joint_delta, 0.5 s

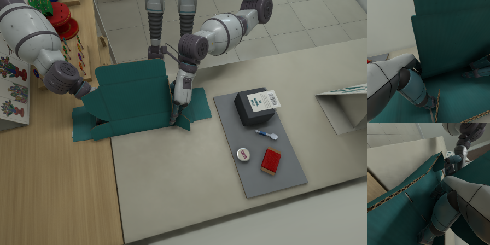R joints 68 50 -80 90 110 -36 -105, 698 -159 839, 52 19 -83, -31 95 2, 77, tips 20 -11 151, 22 119 155, 9 55 93. L joints 26 26 -37 112 6 -65 68, 635 34 852, 18 -40 -90, -97 -24 -8, 47, tips 21 -18 156, 19 -116 155, 9 -55 83. Torso joints 546. Base. Camera 1036 75 1633, -40 2 -92, -4 100 4

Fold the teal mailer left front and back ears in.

R504491490489486504511498t506502500i504501500m500500501 L549447455467465409472479t501494498i503525499m500499497 T498 B500500500
